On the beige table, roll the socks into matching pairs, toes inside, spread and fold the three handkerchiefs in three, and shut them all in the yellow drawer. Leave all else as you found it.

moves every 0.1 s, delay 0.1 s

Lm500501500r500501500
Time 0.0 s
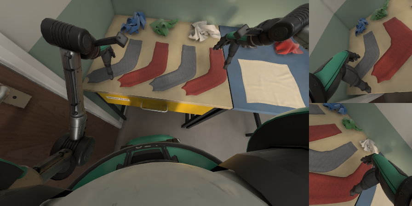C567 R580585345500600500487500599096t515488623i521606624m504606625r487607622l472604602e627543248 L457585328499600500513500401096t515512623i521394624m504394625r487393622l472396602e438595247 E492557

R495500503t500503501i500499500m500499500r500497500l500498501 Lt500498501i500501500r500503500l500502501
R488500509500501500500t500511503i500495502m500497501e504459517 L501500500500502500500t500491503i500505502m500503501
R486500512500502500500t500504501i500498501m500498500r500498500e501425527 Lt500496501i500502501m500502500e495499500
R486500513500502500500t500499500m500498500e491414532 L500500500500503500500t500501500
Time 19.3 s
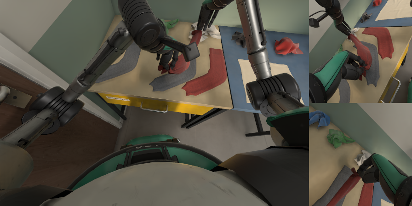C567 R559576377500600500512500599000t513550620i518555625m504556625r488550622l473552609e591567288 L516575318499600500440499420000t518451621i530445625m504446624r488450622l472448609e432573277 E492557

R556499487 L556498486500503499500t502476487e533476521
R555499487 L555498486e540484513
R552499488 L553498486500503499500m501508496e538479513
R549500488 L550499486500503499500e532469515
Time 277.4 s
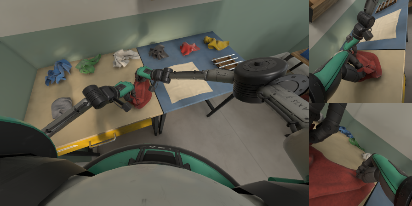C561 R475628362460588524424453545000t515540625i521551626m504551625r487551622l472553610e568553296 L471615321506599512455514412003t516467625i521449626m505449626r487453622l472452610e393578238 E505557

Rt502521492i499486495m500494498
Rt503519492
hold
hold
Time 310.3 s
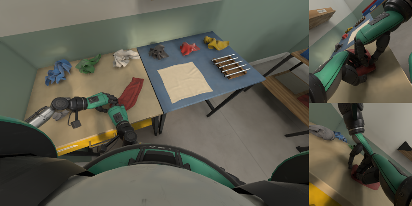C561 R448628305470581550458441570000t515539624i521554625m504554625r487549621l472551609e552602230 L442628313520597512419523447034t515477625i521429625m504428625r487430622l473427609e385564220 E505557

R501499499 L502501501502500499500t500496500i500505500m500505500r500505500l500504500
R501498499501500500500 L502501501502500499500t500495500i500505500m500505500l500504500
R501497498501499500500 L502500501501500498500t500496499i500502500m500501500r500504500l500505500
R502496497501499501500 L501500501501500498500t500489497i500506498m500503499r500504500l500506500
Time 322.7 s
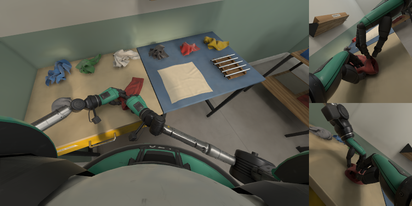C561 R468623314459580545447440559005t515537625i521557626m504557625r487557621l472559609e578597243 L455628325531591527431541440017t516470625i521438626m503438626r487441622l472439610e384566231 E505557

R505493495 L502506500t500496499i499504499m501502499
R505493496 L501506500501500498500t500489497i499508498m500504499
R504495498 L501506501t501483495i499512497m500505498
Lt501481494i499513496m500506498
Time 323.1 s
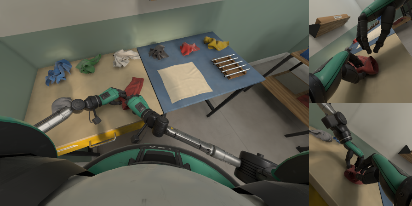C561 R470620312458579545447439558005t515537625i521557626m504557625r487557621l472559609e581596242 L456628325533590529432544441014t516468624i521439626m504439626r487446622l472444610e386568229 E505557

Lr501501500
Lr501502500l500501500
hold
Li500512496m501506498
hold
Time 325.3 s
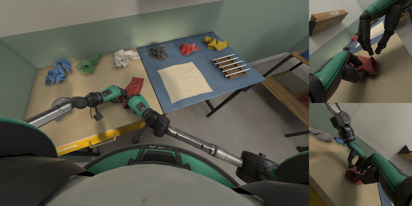C561 R470619312458579545447439558005t515537625i521557626m504557625r487557621l472559609e582596241 L457626326526594523430534437009t516465624i521441626m504442625r488447622l472445610e381561237 E505557

R506498501500498500500 L506490507490496510500i499511496
R506499502500497500500 L507491509490496510500
R508499504500497500500 L507492509489496510500t501484494i499511496
R509500506500497500500 L508493509489496510500
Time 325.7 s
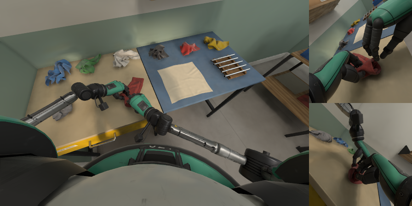C561 R472618313457579544445438556005t515537625i521557626m504557625r487557621l472559609e585594244 L459623328511599510430515430008t516465624i521442626m504442625r488447622l472446610e385568242 E505557

R510499506500497500500 L508494509489496510500
R510500505500497500500 L508495509489497511500
R510500505500497500500 L508495509489497511500
R510500506500497500500 L508497509489497510500r500501499
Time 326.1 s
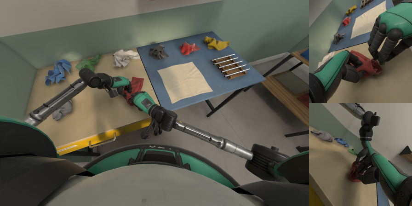C561 R476618315455579542443439554005t515537625i521557626m504557625r487557621l472559609e589591247 L461620331497600495433494426008t516464624i521442626m504442625r488447622l472446610e392574252 E505557

R510500507500497500500 L508498509489496510500
R510500507500497500500 L507500510489496510500
R509500507500497500500 L507501510488497510500r500501500
R509500507500497500500 L507503510487497509500
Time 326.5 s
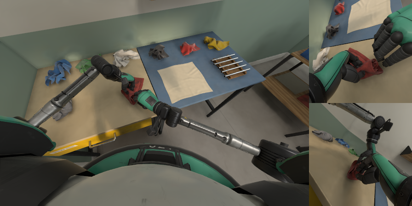C561 R480618317453579540440438551005t515537625i521557626m504557625r487557621l472559609e593588250 L463619335484596479440473425007t515464623i521442626m504442625r488447621l472446610e401578265 E505557

R508500508500497500500 L507503510487497509500
R509500510500497500500 L507505510488496509500
R509500511500497500500 L507506510488496510500
R509500511500497500500 L507508510487496510500m500505498
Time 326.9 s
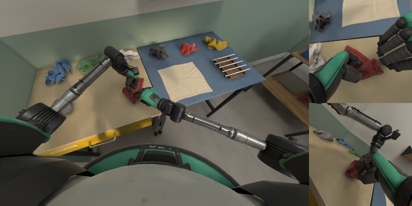C561 R483618321452579538438438549005t515537625i521557626m504557625r487557621l472559609e597584253 L465621338474588460448452429007t515464623i521442626m504442625r488448622l472446610e412579277 E505557

R509500511500497500500 L506508511487497509500
R509500512500497500500 L506509511488497509500
R509500512500497500500 L506509510489497509500
R506500508 L504506506493498506500
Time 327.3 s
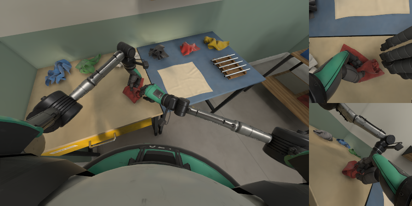C561 R487618326450579537436438546005t515537625i521557626m504557625r487557621l472559609e599580258 L467624342465575444460434437007t515464623i521442626m504442625r488448622l472446610e424577287 E505557

hold
hold
hold
hold
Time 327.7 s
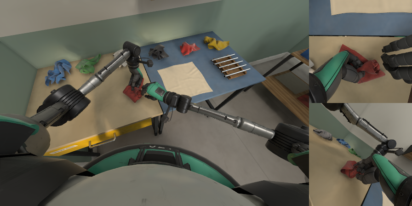C561 R489618328450579536436438545005t515537625i521557626m504557625r487557621l472559609e600578259 L468625343463569438464428441007t515464623i521442625m504442625r488448622l472446610e429575291 E505557

hold
R499499499
R499499498 L500500500
hold
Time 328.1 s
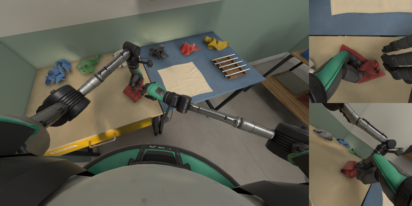C561 R488618327450579536436438545005t515537625i521557626m504557625r487557621l472559609e600578259 L468625343463569438464428440007t515464623i521442625m504442625r488448622l472446610e429575291 E505557

hold
hold
R486499508499500499500
R472499514499500498500
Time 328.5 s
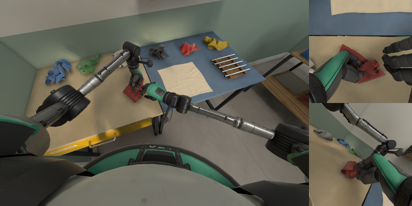C561 R488618327450579536436438545005t515537625i521557626m504557625r487557621l472559609e600578259 L468625343463570438464428440007t515464623i521442625m504442625r488448622l472446610e429575291 E505557

R469498516499500498500
R476499512498500498500
R486500509
R492501505
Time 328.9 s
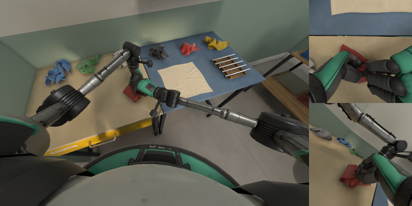C561 R477618333452581534434441547005t515537625i521557626m504557625r487557621l472559609e592578268 L468625343463570438464428440007t515464623i521442625m504442625r488448622l472446610e429575291 E505557

R496505503
R496507502
R497511502
R497512501
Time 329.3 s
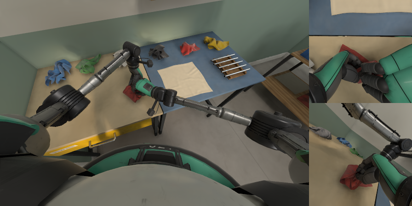C561 R475620334452581533434441547005t515537625i521557626m504557625r487557621l472559609e589579270 L468625343463570438464428440007t515464623i521442625m504442625r488448622l472446610e429575291 E505557

R499515501m500500501
R499515500
R499511500m499500501
Lt501485495
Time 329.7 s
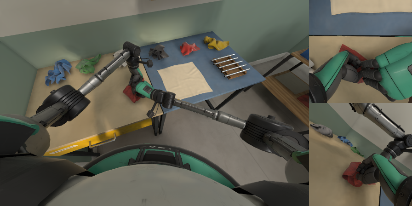C561 R474626335451581533434441547005t515537625i521557626m504557625r487557621l472559609e586582268 L468625343463570438464428440006t516463623i521441626m504443625r488448622l472446610e429575291 E505557

hold
hold
Rt500499500 L501499500501500499500t501488496i500511496
Rt500499499 L500499500504500497500t500489497i500511497m501503499
Rr500501501 L500499500505500497500t500493498i500508498m500502499r500498500l500498500
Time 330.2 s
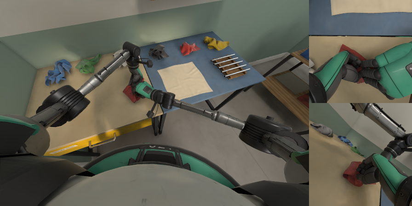C561 R474626335452581534434441547005t515537625i521557626m504556625r487557621l472559609e586583268 L468625343463570439464429440006t516463624i521441626m504443625r488448622l472446610e429575291 E505557

R500501500m501501501 L500498499505500497500t499499500i499503499m500499500r500494500l500495500
L501499499505500497500t499505500i499497499m500495500r500489500l500490500
L501499500505500496500t499503501i500500499m500498500r500494500l500494499
Rt500501501 L500499501505500496500t499508500i500495499m500493500r500492500l501494500
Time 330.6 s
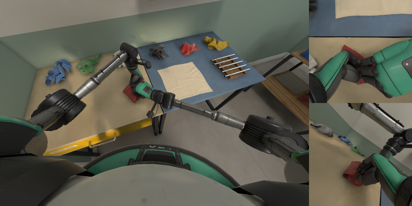C561 R474626335452581534434441547006t515536624i521557626m504557626r488558622l472559609e586583268 L469625344466577445461436434013t515466624i521438626m504439625r488440622l473439610e425577288 E505557

L500499501505500497500t500504500i500499499m500498500r500498500l500496500
L500499501505500497500t500509500i500493499m500494500r500493500l500491500
L500499501505500497500t500502500i500498500m500499500r500498500l499496500
Rm499501500 L501498502507500495500t500505500i500495500m500495500r500494500l500494500
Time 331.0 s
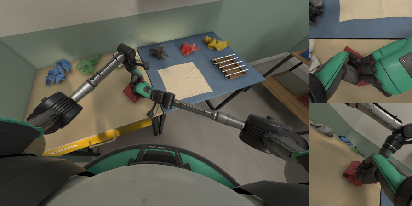C561 R474627335452581534434441547005t515537625i521557626m505557626r487558622l472559609e586583268 L469625344470582451458442430025t515474625i521433625m504434625r488434622l473432609e422578285 E505557

L502497503509500494500t500501500i500499500m500498500r500497500l500498500
L502497503511499493500t500503500i500497500m500496500r500496500l500496500
L503496504511499493500
L502494504511500493500t501503500i500497500m500497500r500497500l500497500
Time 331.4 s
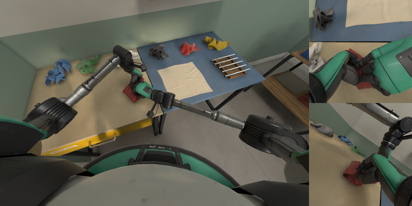C561 R474627335452581534434441547005t515537625i521557626m504558626r487558622l472559609e586583268 L470624346477590462454456423031t514476624i521430625m504430626r488430622l472428609e418579281 E505557

L501493503511500493500
Rm500499499 L499491500511500493500t500503500i500497500m500497500r500497500l500497500
L499488497510500494500t500502500
L497485495510500494500t500504500i500497500m500496500r500497500l500496500
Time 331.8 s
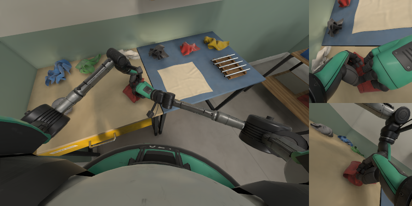C561 R474627335452581534434441547005t515537625i521557626m504557625r487558622l472559609e586582268 L470621347486596477450473418037t515479624i521427625m504427626r488427622l472425609e412581275 E505557

Rm501500500 L496484494510500494500t500502500m500498500l500498500
L495486494509500494500t500504500i500496500m500496500r500496500l500497500
L495489493509500494500t500502500i500498500m500498500r500498500
L494495492508500494500t500504500i500496500m500496500r500496500l500496500
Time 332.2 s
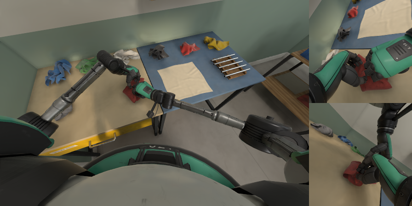C561 R474627335452581534434441547005t515537625i521557626m504557625r487558622l472559609e586583268 L469616346494599490449489415044t515483624i521424625m504423626r488423622l472421609e405580268 E505557

L493498491508500495500t500502500i500498500m500498500r500498500l500498500
L491500490507501495500t500504500i500496500m500497500r500496500l500497500
L490500488507501495500t500502500i500498500r500498500
L487500486507501495500t500504500i500497500m500497500r500497500l500496500
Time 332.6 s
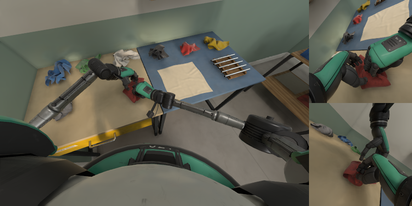C561 R474627335452581534434441547005t515537625i521557626m505557625r487558622l472559609e586582268 L467615342501600502447502415051t515486624i521420625m504420626r488419622l472418609e398579259 E505557

Rm499500501 L486500485507501496500t500502500l500498500
L485500484507501496500t500504500i500496500m500496500r500496500l500497500
L485500485507501496500i500497500r500497500e478478476
Rm500499500 L490500490
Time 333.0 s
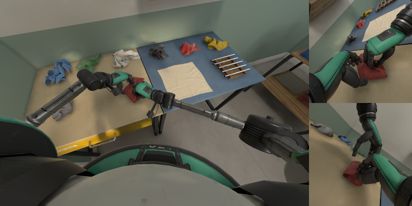C561 R474627335452581534434441547005t515537625i521557626m504557626r487558622l472559609e586582268 L462615336507599512446514417058t515489624i521417625m504416626r488416622l472414609e390574248 E505557

hold
L500500500500500499500
hold
hold
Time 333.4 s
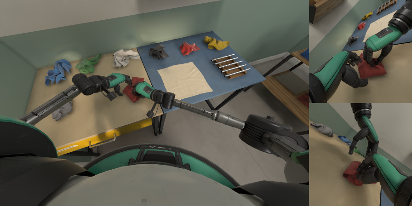C562 R474626335452581534434441547005t515537625i521557626m504557626r487558622l472559609e586582268 L460615335510598515446518417060t515491624i521416625m504415626r487415622l472413609e386569244 E505557

Rm500500499 L500512500
L501525500500501501500
L501530499500502500500
L501526500500502500500
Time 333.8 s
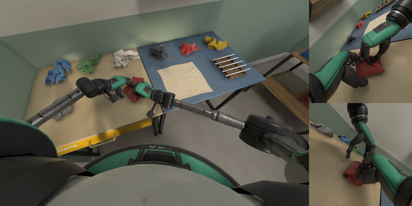C561 R474626335452581534434441547005t515537625i521557626m504557625r487558622l472559609e586582268 L460621335509599514446517418060t515491624i521415625m504415626r487415622l472413609e387571244 E505557

Rm501500500 L500520500500502500500
L500514500t500497500i500503500m500503500r500503500l500502500
L500507500501501499500t501495500m500501500r500506500l500506500
L500504500502500499500t500498500m500502500r500502500l500501500
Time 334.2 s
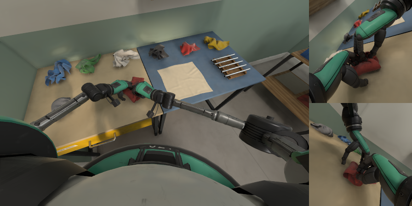C561 R474626335452581534434441547005t515537625i521557626m505557625r487558622l472559609e586582268 L460628335510598515444518419059t515490624i521416625m504416626r488416622l472415610e389573244 E505557

L500503500502500499500t500499500i500501500r500505500l500504500
L501502500502500498500t500495499i500504500m501503499l500503500
R501499500m499501501 L501502501502500498500t501489499i500507500m501504499
L501503501503500498500t501489499r500502500l500502500
